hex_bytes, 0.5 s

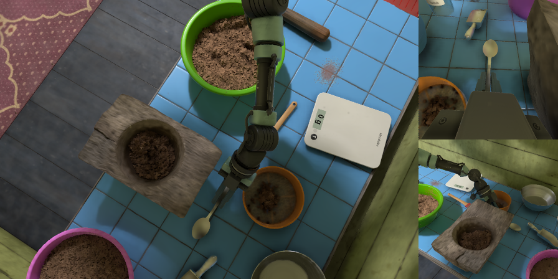R 20 928 32, -37 75 -54, -83 0 56, 10. Camera 971, -1 98 21, 100 1 0

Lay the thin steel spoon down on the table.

7468089027F882480BFFE
